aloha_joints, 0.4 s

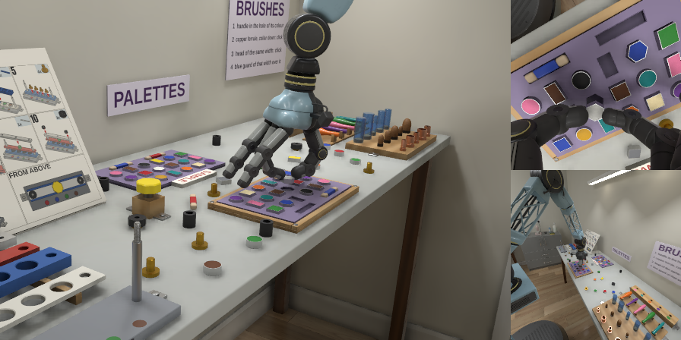R joints 3 34 11 119 -10 25 -26, 633 74 33, 4 4 -100, 75 66 6, 16, tips 0 -22 158, 30 116 164, 0 18 160, -30 116 164. Torso joints 450. Camera 489 1177 375, 18 -94 -29, -98 -21 6
[0.052, 0.594, 0.196, 2.071, -0.174, 0.444, -0.458, 0.11, 0.000, -0.022, 0.158, 0.030, 0.116, 0.164, 0.000, 0.018, 0.160, -0.030, 0.116, 0.164, 0.450]

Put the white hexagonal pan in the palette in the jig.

[0.052, 0.596, 0.200, 2.072, -0.171, 0.444, -0.458, 0.09, 0.000, -0.021, 0.157, 0.030, 0.115, 0.164, 0.000, 0.017, 0.159, -0.030, 0.116, 0.164, 0.450]
